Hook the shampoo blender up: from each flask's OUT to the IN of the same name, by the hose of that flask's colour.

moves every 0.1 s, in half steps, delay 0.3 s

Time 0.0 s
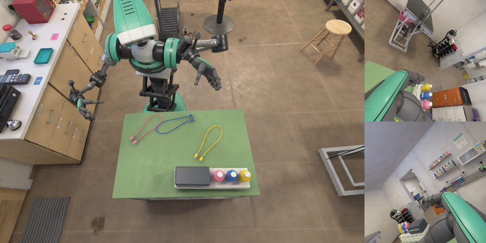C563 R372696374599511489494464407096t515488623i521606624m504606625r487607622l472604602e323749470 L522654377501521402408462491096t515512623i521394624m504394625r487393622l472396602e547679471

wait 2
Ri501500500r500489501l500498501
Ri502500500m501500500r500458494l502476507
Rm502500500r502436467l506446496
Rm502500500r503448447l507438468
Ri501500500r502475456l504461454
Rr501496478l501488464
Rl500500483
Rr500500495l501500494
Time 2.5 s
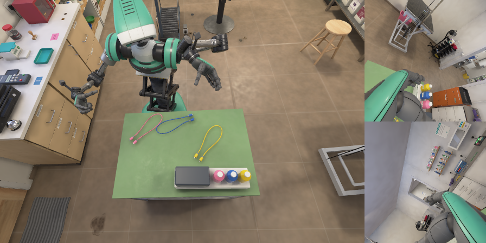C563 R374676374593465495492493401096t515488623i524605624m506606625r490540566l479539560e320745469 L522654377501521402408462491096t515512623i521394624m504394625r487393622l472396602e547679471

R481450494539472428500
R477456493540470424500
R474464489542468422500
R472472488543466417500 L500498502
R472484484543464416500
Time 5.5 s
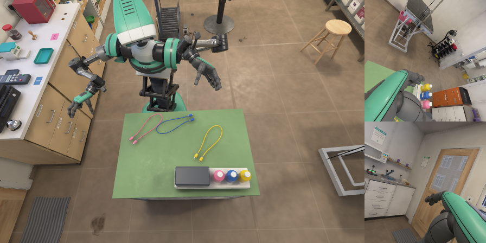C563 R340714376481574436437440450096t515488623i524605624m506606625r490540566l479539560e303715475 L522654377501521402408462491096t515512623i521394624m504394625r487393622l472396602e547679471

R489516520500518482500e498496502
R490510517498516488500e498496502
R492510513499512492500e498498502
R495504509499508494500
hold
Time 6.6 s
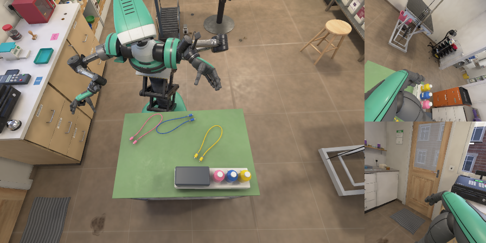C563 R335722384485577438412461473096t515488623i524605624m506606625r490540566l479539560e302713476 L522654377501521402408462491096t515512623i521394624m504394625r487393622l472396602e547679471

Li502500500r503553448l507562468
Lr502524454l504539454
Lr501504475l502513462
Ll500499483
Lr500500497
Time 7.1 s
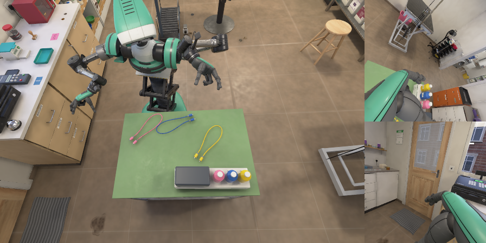C563 R335722384485577438412461473096t515488623i524605624m506606625r490540566l479539560e302713476 L522654377501521402408462491096t515512623i523395624m506394625r490460582l478458588e547679471

L500502500r500500498
L503508496502500498500l501500499
L509522489505502495500r500500499
L514538482511504492500
L515556476515506490500e508536487
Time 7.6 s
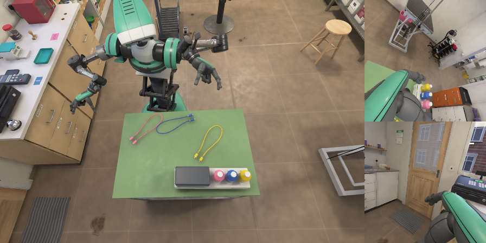C563 R335722384485577438412461473096t515488623i524605624m506606625r490540566l479539560e302713476 L522654377501521402408462491096t515512623i524395624m506394625r490460567l478461561e547679471

L512572468518510485500e508542485
L503586463522514483500e507552477
L488596457525518478500e506560467
L472606453527524476500e503564461
L451610452527530472500e496566454
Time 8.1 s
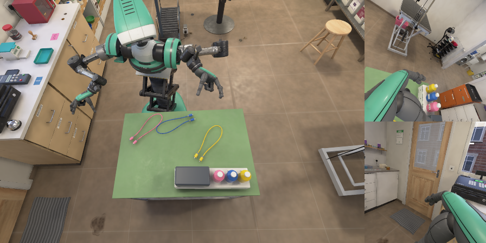C563 R335722384485577438412461473096t515488623i524605624m506606625r490540566l479539560e302713476 L524668371498533406404472492096t515512623i524395624m506394625r490460566l479461560e549686468

Re500498500 L429608455526534468500e489564447
L408608460525540464500e482562444
L386594465521544461500e473554437
L373592473519548459500e470550439
L367574484515548458500e463540436
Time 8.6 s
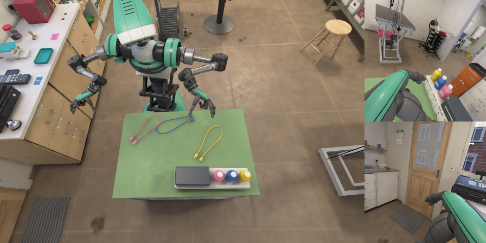C563 R335722384484577438412461473096t515488623i524605624m506606625r490540566l479539560e302713476 L512696359487556418401496513096t515512623i524395624m506394625r490460566l479461560e548703458

L366564494511548458500e462534441
L369552503507546461500e460526445
L380542510503542463500e463514452
L393532516501538466500e466510458
L412524518500532472500e469508466
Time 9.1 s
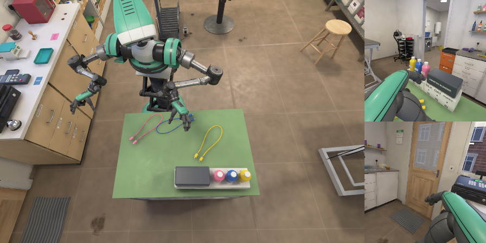C563 R335722384484577438412461473096t515488623i524605624m506606625r490540566l479539560e302713476 L479717355481572434419527552096t515512623i524395624m506394625r490460566l479461560e540715442

L433518515499526478500e474506475
L455512510498518486500e486504486
L477506507499510492500e491498491
L490502503
hold
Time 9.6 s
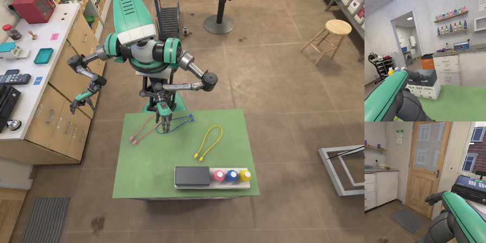C563 R335722384485577438412461473096t515488623i524605624m506606625r490540566l479539560e302713476 L456724358483577439446545572096t515512623i524395624m506394625r490460566l479461560e531718431

hold
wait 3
B500501500
B500504501
B499508501
B499512501
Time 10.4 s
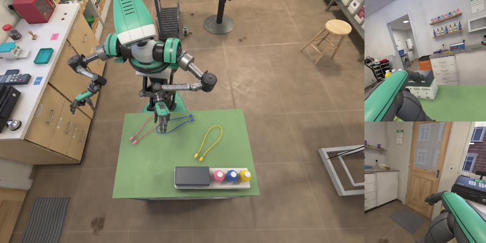C563 R335722384485577438412461473096t515488623i524605624m506606625r490540566l479539560e302713476 L454724359483578439449546573096t515512623i524395624m506394625r490460566l479461560e530718430

B499516502
B498520503
L502500500 B498523503
B497527503
B497530504
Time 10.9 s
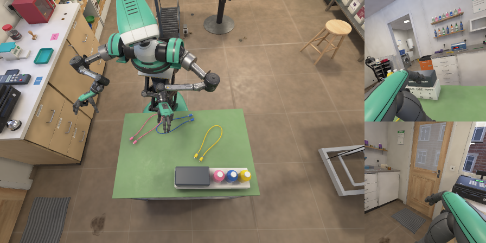C563 R341722383485577438412461472096t515488623i524605624m506606625r490540566l479539560e307713475 L460724358483578439449546573096t515512623i524395624m506394625r490460566l479461560e535718430

B497534504
B497537505
B497541505
B496544506
B496547506
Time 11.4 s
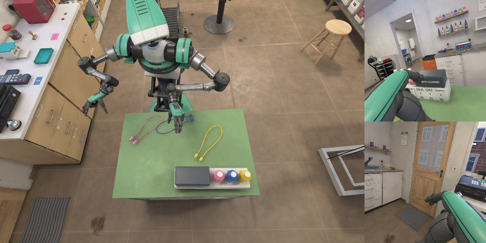C563 R358722381486577438413461471096t515488623i524605624m506606625r490540566l479539560e321713472 L477724357484578439448546572096t515512623i524395624m506394625r490460566l479461560e550718430

B495549506
B495552507
B495554507
B495557507
B495559507
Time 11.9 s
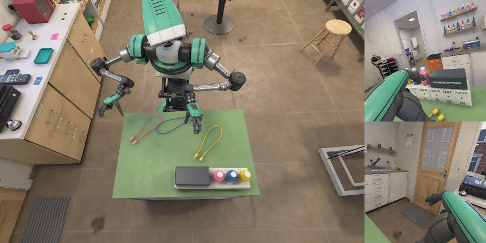C563 R384722377487577438413461469096t515488623i524605624m506606625r490540566l479539560e345713468 L504724356485578439446546571096t515512623i524395624m506394625r490460566l479461560e574718430

B494561508
B494562508
B494564508
B494566509
B494567509
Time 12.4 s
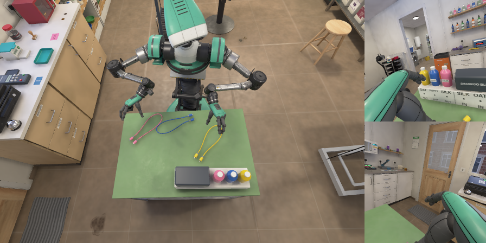C563 R417722372489577438414461467096t515488623i524605624m506606625r490540566l479539560e375713463 L538724355487578438444546569096t515512623i524395624m506394625r490460566l479461560e606718431

B494567509
B494568508
B494568509
B494568509
B494568509
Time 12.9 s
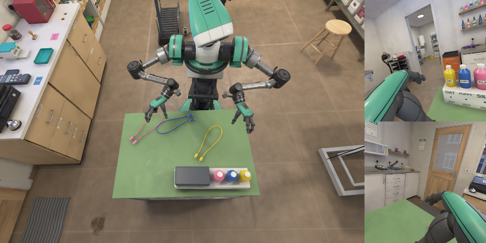C563 R455722369491577437415461464096t515488623i524605624m506606625r490540566l479539560e410713458 L577724355489578438442546568096t515512623i524395624m506394625r490460566l479461560e641718433

B494569508
B494568508
B493567509
B493566509
B494565509
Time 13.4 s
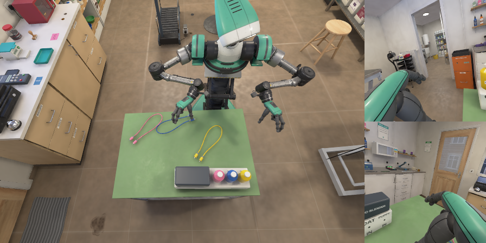C563 R495722366493577437416461462096t515488623i524605624m506606625r490540566l479539560e447713454 L616724356491578438440546566096t515512623i524395624m506394625r490460566l479461560e679718436

B495563508
B494562508
B494560507
B495558507
B495556507
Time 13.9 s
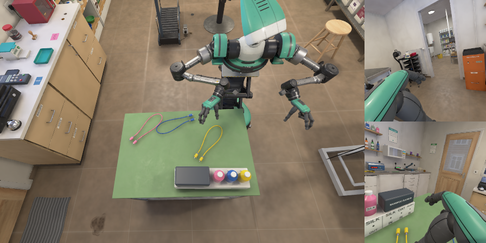C563 R532722365494577437418461459096t515488623i524605624m506606625r490540566l479539560e482713451 L654724359493578437438546564096t515512623i524395624m506394625r490460566l479461560e714717441

B495554507
B495551507
B496548507
B496546506
B496543505
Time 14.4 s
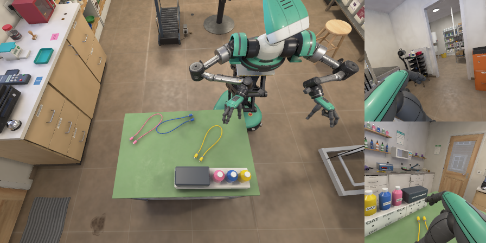C563 R565722365496577437419461457096t515488623i524605624m506606625r490540566l479539560e513713450 L687724362494578437437546562096t515512623i524395624m506394625r490460566l479461560e746718445

B496540505
B497536505
B498533504
B498529503
B498525503
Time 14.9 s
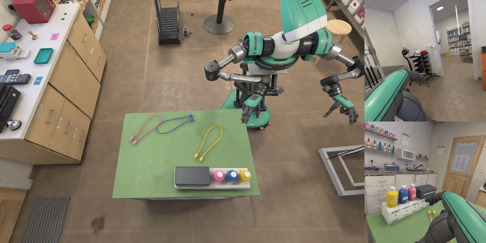C563 R590722365497577437420461455096t515488623i524605624m506606625r490540566l479539560e537713449 L712724365496578437435546561096t515512623i524395624m506394625r490460566l479461560e770718449

B498522503
B498518503
B498515502
B499510501
B500507501
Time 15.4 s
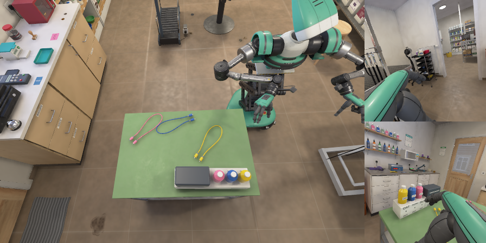C563 R605722366498577437420461455096t515488623i524605624m506606625r490540566l479539560e552713449 L727724367496578437435546560096t515512623i524395624m506394625r490460566l479461560e785718452

hold
B502502498
B505503493
B510506488
B514509484
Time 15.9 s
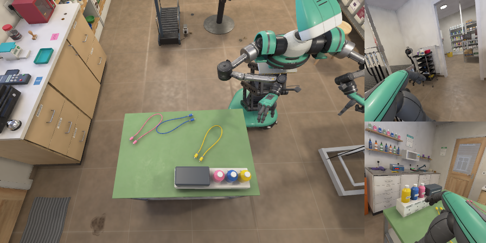C563 R610722366498577437420461454096t515488623i524605624m506606625r490540566l479539560e558713448 L732724367497578437434546560096t515512623i524395624m506394625r490460566l479461560e790717453

B519512480
B522515476
B526516471
B529518467
B533520463
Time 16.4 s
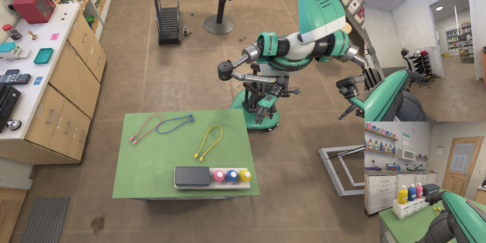C563 R607722363495577437418461459096t515488623i524605624m506606625r490540566l479539560e559713448 L728724358493578437438546563096t515512623i524395624m506394625r490460566l479461560e791718443

B536522461
B538523458
B540524455
B542525453
B544526452
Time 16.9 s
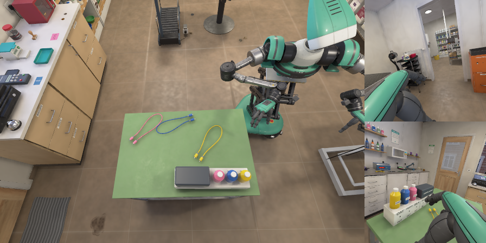C563 R599722356487577438413461469096t515488623i524605624m506606625r490540566l479539560e562713447 L719724336485578439446546571096t515512623i524395624m506394625r490460566l479461560e792718413

B545527451
B546527449
B546527449
B546527450
B545527451
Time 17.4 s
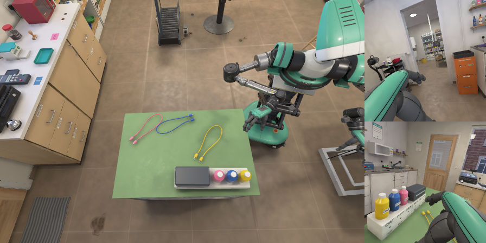C563 R588722348477577441409461484096t515488623i524605624m506606625r490540566l479539560e567713444 L703724308475578442459546579096t515512623i524395624m506394625r490460566l479461560e788718373

B544526451
B542525453
B540525455
B538523458
B536522461
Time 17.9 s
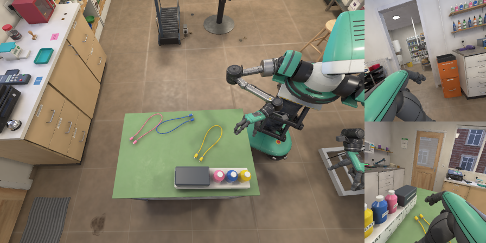C563 R575722342467577446408461501096t515488623i524605624m506606625r490540566l479539560e571713440 L681724282465578447474546585096t515512623i524395624m506394625r490460566l479461560e776718331

B533520464
B529518467
B525516471
B522514476
B518511480
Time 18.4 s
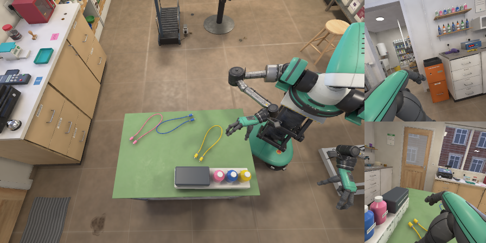C563 R564722339459577451409461514096t515488623i524605624m506606625r490540566l479539560e574713437 L660725264458578453486546588096t515512623i524395624m506394625r490460566l479461560e761718298

B514509484
B509506489
B506504494
hold
hold
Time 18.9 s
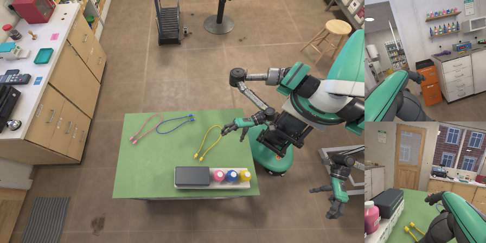C563 R557722338456577455410461520096t515488623i524605624m506606625r490540566l479539560e576713435 L648725256455578456493546589096t515512623i524395624m506394625r490460566l479461560e750718281

hold
R492508499503504496500t500505501i500492501m500495500 L492508517504504499500t500495501i500508501m500505500
R479520497507510489500t500510501i500486501m500489500 L481522537508510497500t500490501i500514501m500511500
R467534496510518483500t500511501i500486501m500488500 L466536559511518494500t500489501i500514501m500512500
R459544495511522478500t500513500i500489500m500488500 L457546574515522492500t500487500i500511500m500512500
